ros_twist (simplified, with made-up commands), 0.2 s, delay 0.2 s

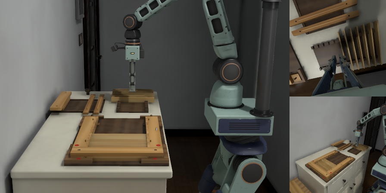R 419 -115 74, 1 4 -100, 0 -100 -4, 13. Base. Camera 389 1626 480, -1 -97 -25, -100 1 1

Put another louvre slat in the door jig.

twist: {linear: {x: 0.001, y: -0.013, z: -0.030}, angular: {x: 0.00, y: 0.00, z: 0.00}}
gripper: {position: 0.013}
cmd_vel: {linear: {x: 0.000, y: 0.000}, angular: {z: 0.00}}
